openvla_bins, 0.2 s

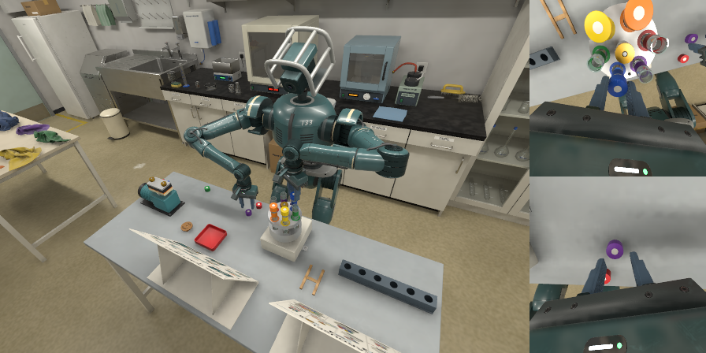R -84 143 1264, 7 78 63, -97 -9 23, 41. L 113 71 1001, 8 78 63, -51 -51 70, 30. Base. Camera 943, -8 -78 -63

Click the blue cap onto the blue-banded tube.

129 139 131 128 128 128 95 128 131 130 128 128 128 1 128 128 128
